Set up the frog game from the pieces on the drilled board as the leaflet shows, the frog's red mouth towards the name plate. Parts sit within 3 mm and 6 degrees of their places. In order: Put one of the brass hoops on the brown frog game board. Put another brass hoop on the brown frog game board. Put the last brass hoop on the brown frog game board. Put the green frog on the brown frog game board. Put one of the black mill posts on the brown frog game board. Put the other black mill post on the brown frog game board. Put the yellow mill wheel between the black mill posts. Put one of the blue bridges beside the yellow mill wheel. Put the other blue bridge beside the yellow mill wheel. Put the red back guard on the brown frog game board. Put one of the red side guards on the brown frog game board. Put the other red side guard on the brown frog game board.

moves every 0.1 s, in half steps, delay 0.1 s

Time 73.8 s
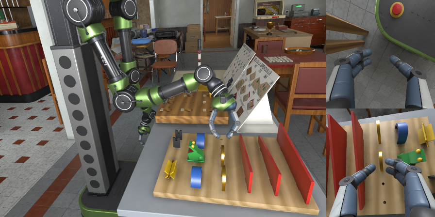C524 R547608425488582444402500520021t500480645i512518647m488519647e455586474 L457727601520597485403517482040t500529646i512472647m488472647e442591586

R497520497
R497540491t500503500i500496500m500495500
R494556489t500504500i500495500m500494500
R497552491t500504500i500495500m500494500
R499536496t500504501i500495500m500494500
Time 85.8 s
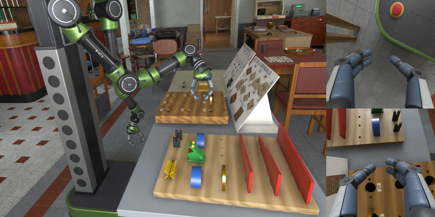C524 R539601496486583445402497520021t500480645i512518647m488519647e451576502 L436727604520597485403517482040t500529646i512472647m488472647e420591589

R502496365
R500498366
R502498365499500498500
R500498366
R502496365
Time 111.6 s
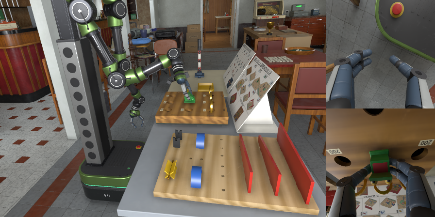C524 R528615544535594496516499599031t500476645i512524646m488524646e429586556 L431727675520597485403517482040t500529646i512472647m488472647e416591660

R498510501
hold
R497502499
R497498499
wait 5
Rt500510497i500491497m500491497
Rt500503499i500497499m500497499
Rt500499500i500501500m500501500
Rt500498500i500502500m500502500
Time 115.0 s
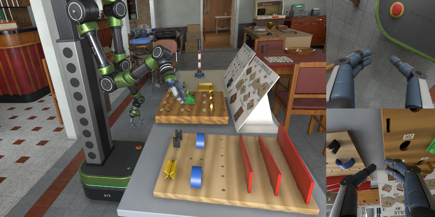C524 R515601493543590493519499598019t500481645i512517646m488517646e422588544 L431727675520597485403517482040t500529646i512472647m488472647e416591660

R464512373497502492500
R464510375497504492500
R467516388497504492500
R476528417
R484538451497502497500
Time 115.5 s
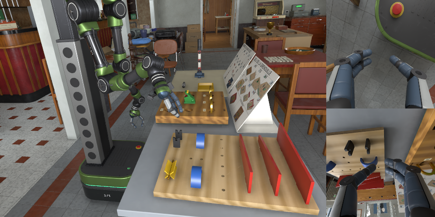C524 R508604466548587491520499598019t500481645i512517646m488517646e421587537 L431727675520597485403517482040t500529646i512472647m488472647e416591660

R492536479
R496528495
R498524501
R498520501
hold
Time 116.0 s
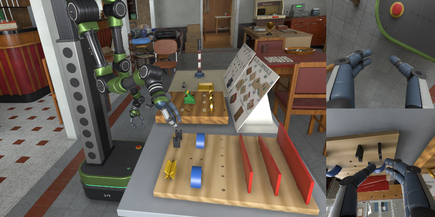C524 R506612459549587490521500598019t500481645i512517646m488517646e420587536 L431727675520597485403517482040t500529646i512472647m488472647e416591660

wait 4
R499498503
hold
hold
hold
R504520500
R509544501t500504500i500496500m500497500
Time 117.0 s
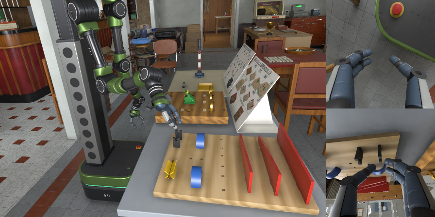C524 R506613459549587490521500598019t500481645i512517646m488517646e419587537 L431727675520597485403517482040t500529646i512472647m488472647e416591660

R511562500i500495500m500496500
R506560500t500505500i500495500m500496500
R503540501499500498500t500505500i500495500m500496500
Rt500505500i500495500m500496500
R498504501t500505500i500495500m500496500
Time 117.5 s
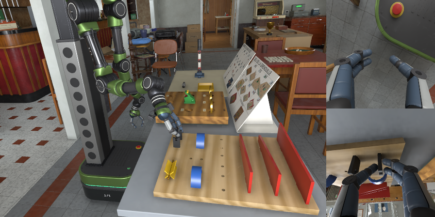C524 R508624459549587490521500598009t500486645i512512647m488513646e419588537 L431727675520597485403517482040t500529646i512472647m488472647e416591660

R498500501t500499500i500499500m500496500
Rt500501499i500498499m500499500
Rt500507497i500495497m500497498
Rt500512495i500491496m500494497
Rt500514494i500490496m500492496
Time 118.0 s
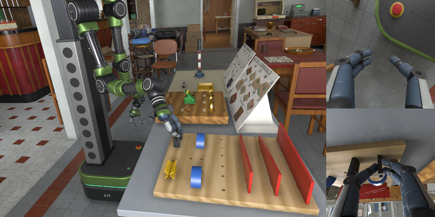C524 R508625459549586490521500598005t500488645i512510647m488510646e419588537 L431727675520597485403517482040t500529646i512472647m488472647e416591660

Ri500489496
Rt500512495m500491497
Rt500511495
hold
hold
R498480501
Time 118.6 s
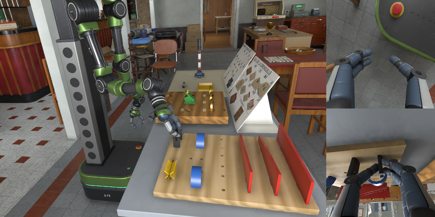C524 R508625459549586490521500598003t500490645i512509647m488510646e419588537 L431727675520597485403517482040t500529646i512472647m488472647e416591660

R499462503
R498440518
R497430539500498500500
R496440576
R494456605502496499500
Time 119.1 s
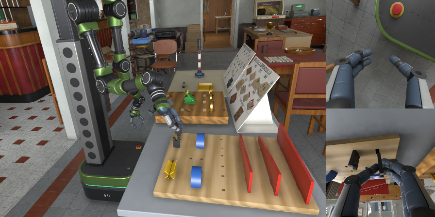C524 R508617461549586490521500598003t500490645i512509647m488510646e419588538 L431727675520597485403517482040t500529646i512472647m488472647e416591660

R493474626
R493478631
R494482632504498499500
R494482632504496500500
R494482632
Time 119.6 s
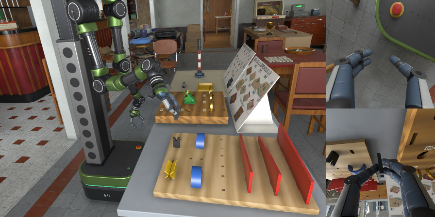C524 R507610487550586491519499598003t500490645i512509647m488510646e410590548 L431727675520597485403517482040t500529646i512472647m488472647e416591660

R494482632502496499500
R494484632502496499500
R492484633504496499500
R494482632
R492482633504496500500m500490495
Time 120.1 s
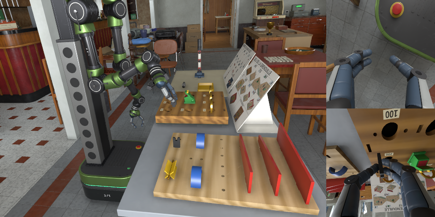C524 R505606516550586493517498599003t500490645i512509647m488510646e402591553 L431727675520597485403517482040t500529646i512472647m488472647e416591660

R494482632
R493484631504496500500
R494488628
R493496620504496499500
R495518591
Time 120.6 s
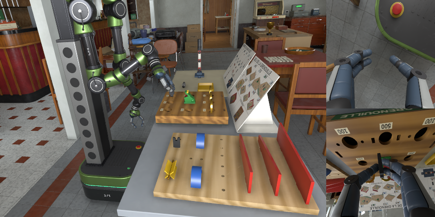C524 R504603545550586496515496599003t500490645i512509647m488510646e401591554 L431727675520597485403517482040t500529646i512472647m488472647e416591660

R497538556
R498544524
R498536507
R498526501
R498522501
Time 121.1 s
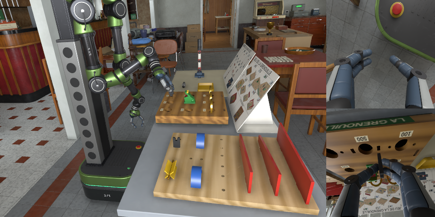C524 R503609557551586497514495599003t500490645i512509647m488510646e400591554 L431727675520597485403517482040t500529646i512472647m488472647e416591660

R498514501
hold
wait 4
R499500498
hold
hold
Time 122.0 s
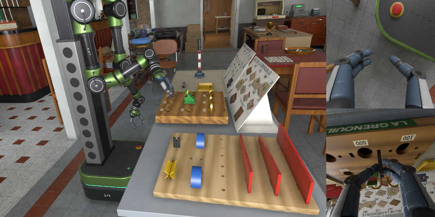C524 R503612557551586498514495599003t500490645i512509647m488510646e399591553 L431727675520597485403517482040t500529646i512472647m488472647e416591660

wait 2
R498502501503500501500
R499506498505500502500
R499510498
R499510498
R498512501
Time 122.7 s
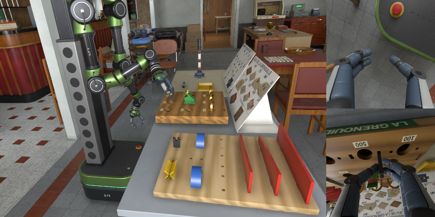C524 R503614557550587499514493599003t500490645i512509647m488510646e399591553 L431727675520597485403517482040t500529646i512472647m488472647e416591660

R498512501
R498512501
R497512499
R497512499
R497512499t500510496i500488495m500491496
